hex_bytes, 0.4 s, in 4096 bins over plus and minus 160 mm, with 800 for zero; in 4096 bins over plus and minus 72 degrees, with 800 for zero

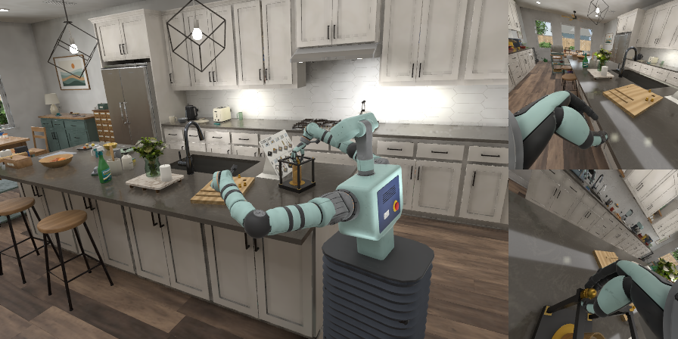R 229 582 1882, 0 100 0, -95 0 -31, 14, tips 12 26 104, 20 52 105, 5 53 104. L -166 536 1376, 36 64 68, 88 0 -47, 13, tips 13 -21 104, 13 -58 106, 6 -37 62. Base. Camera 786, -2 31 95, 100 6 0

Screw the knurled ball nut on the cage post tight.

80A7FD7F88067FECCEFF481782D7F97FC7F07FE7FD7E67FB804803802800800800D65800800800800800800800800800800800800
